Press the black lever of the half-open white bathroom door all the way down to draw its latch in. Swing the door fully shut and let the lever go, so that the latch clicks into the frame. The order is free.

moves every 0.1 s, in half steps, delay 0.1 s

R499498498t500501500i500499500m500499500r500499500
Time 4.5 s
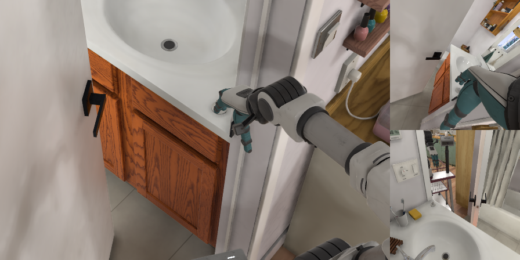C554 R528778456500600500451500587096t515488623i521606624m504606625r487607622e593706354

R488504503499496498500t500504501i500498501
R472514510499490496500t500513503i500493502m500496500r500499500
R453526519499482496500t500500501i500500501m500499500
R437534528498476494500
R425544535498470492500
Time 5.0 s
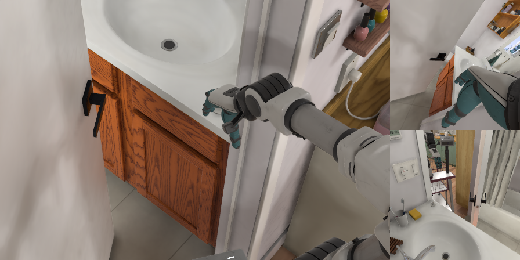C554 R519783461504600499441503581096t515492624i521603625m504604625r487605622e588702367

R417550539498468492500t500497499
R416550540496466495500
R414552542497464497500
R418550541497464497500
R419550539497462497500
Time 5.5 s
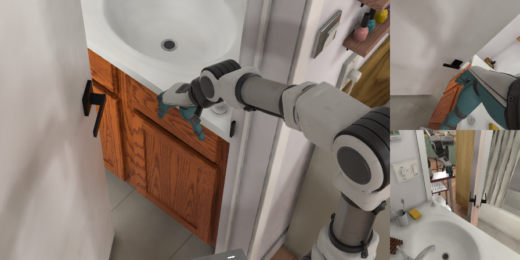C554 R499796472510599498420509560096t515490623i521603625m504605625r487605622e574700390

R420550541498462499500
R424550540498464501500
R431546536497466503500
R438540532497468503500
R449532526499472502500
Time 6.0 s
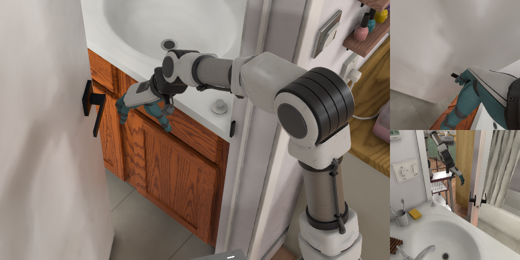C554 R476812484512599499404512526096t515489623i521603625m504605625r487605622e552708419

R462524519498480501500
R475516513498488501500
R490504503501494502500
hold
hold
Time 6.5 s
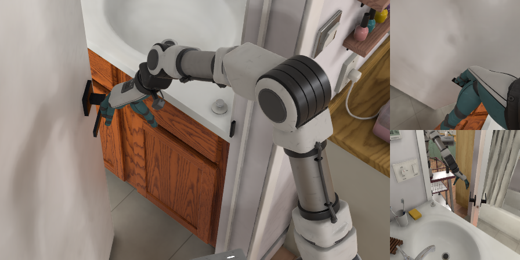C554 R470816487511599499402511515096t515489623i521603625m504605625r487605622e548712427

hold
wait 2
R501494496
hold
hold
R496498499
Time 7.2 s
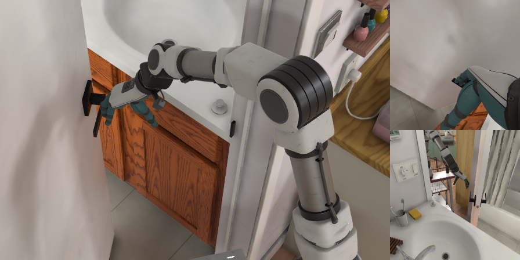C554 R470815487511599499402511515096t515489623i521603625m504605625r487605622e548712426

R476502503498500501500
R455508508499498502500
R445516511
R447524512
R465536508
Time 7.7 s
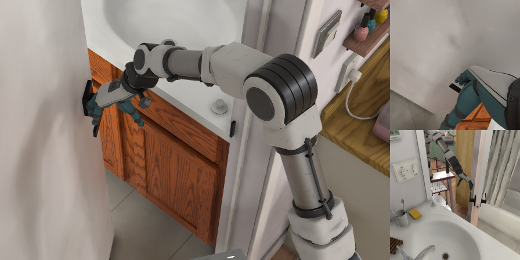C554 R459819490510599499402510514096t515489623i521603625m504605625r487605622e541717432

R483552505
R494566502
R499576498
R504576499500500494500
R508574498499500488500
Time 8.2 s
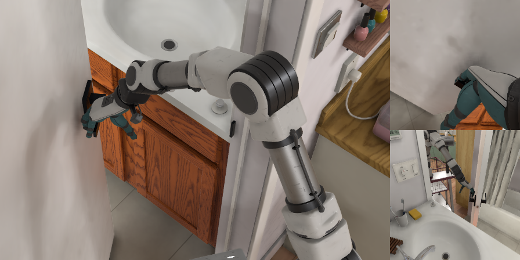C554 R457838491512599498402512514096t515489623i521605624m504605625r487605622e535725441

R513576501498500484500
R513570503498500484500
R512562499499504490500
R519558495498508494500
R537548490496508495500
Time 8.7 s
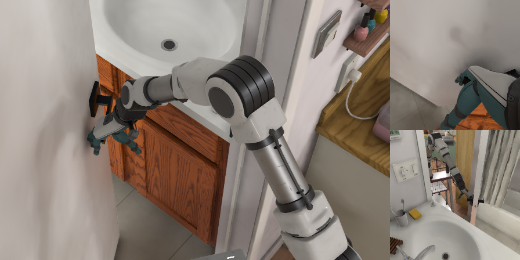C554 R460855491522598497404522516096t515489623i521603625m504604626r487605622e527733445

R552538484496510495500
R568526477495514495500
R581520469493516496500m500503499
R587518463493518496500
R589518461492520494500
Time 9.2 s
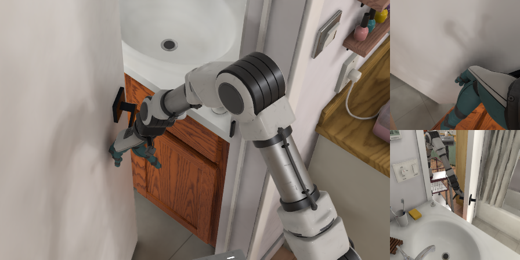C554 R477860484525597496407525526096t515489623i521603625m504603626r487605622e534727443

R592516456490520494500m501504499
R593514452488520495500
R590512450488520495500
R589510446486522495500
R579498449487520497500
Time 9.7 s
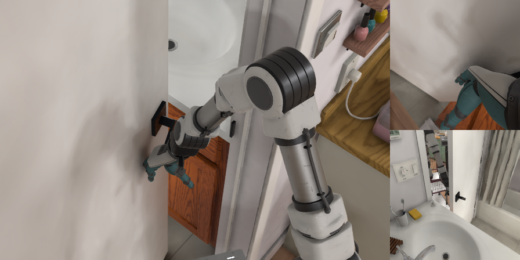C554 R499860471527596492413528540096t515489623i521603625m504606625r487605622e547719439

R572480453487518497500
R560452461487516497500
R551430465485514498500m500499500e516454408
R546420471485512498500e519456402
R543416474487510497500m499498500e532462406
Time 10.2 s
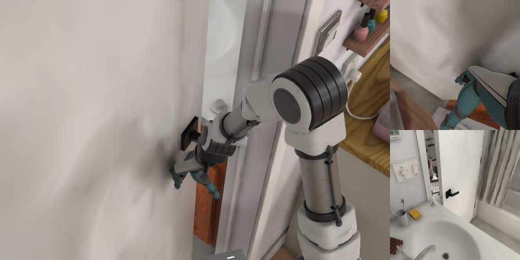C554 R514845460528595483418533547096t515489623i521603625m505606625r487605622e555707418

R539418477488508495500
R534422480491508496500
R530434479493508498500
R529448476495506497500
R532468466497506497500
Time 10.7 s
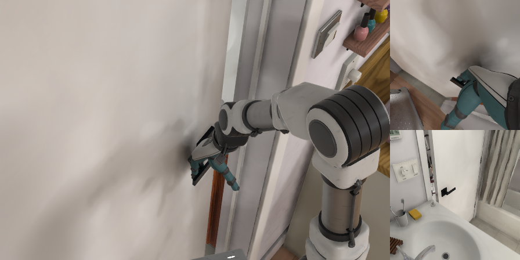C554 R523827454529592474422538550096t515489623i521605625m504605625r487605622e567701400

R535482461498508499500
R530492465500508500500
R523496471500506500500m501498501
R516498477499504498500i500499500
R515498479498504499500
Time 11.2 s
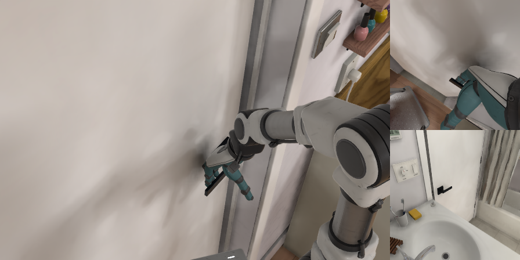C554 R530825446527592472426538555096t515490623i521608623m504609624r487608621e575700391

R515498479498504499500i500495502m500495501r500497501
R514500482497502497500i500494502m500494501
R509500487
Ri500492503m500492502r500496501
R506500490498500499500i500490503m500490502r500494501
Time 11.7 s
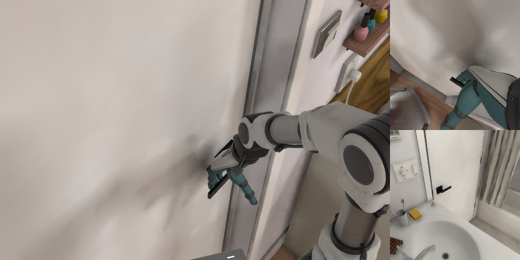C554 R532825444527592471427539556096t515489623i521610623m504610624r487609621e576699389

Ri500489504m500489502
R504500493i500487504m500487502r501492502
R499494498499498498500i501486504m501486502
R495484504500496500500i501486504m501486502r501491502
R499468502i500487504m501487502
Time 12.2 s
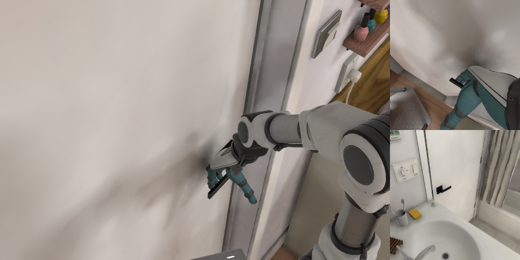C554 R531823445527592471426539556096t515489623i522604624m504605625r488604622e577699388

R503454497
R508438492502500501500i500498501m500493501r500501500
R513426488505500505500i500506498m499504499r500504500
R524432481511502509500i500508498m499508499r500505499
R533444476514502513500i500507498m500509499
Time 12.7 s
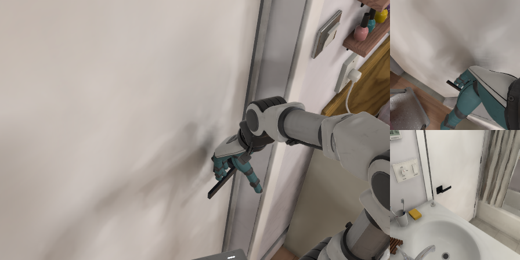C554 R534807443523594476425533558095t515490623i521598627m504600626r488604622e589701373

R533462476511502511500
R528476480509502510500
R515488488506500507500
hold
hold
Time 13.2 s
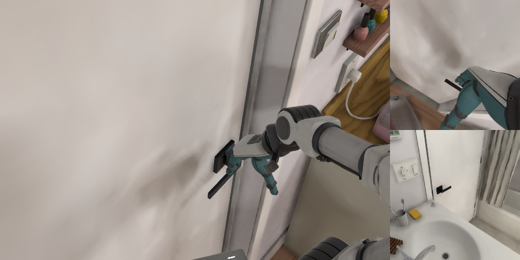C554 R540802440515597483423523560096t515490623i521604625m504605626r488605621e599705360

hold
hold
hold
hold
hold
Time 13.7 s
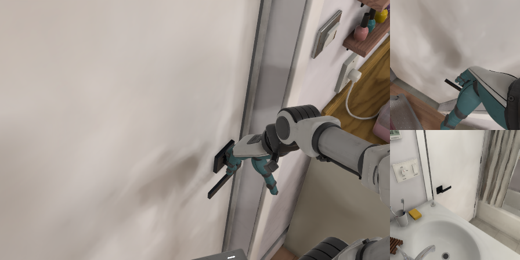C554 R540802440515597482423523560096t515490623i521604625m504605626r488605621e599705360

hold
hold
hold
hold
hold
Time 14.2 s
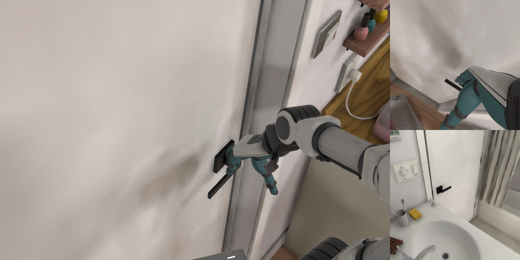C554 R540802440515597482423523560096t515490623i521604625m504605626r488605621e599705360

done
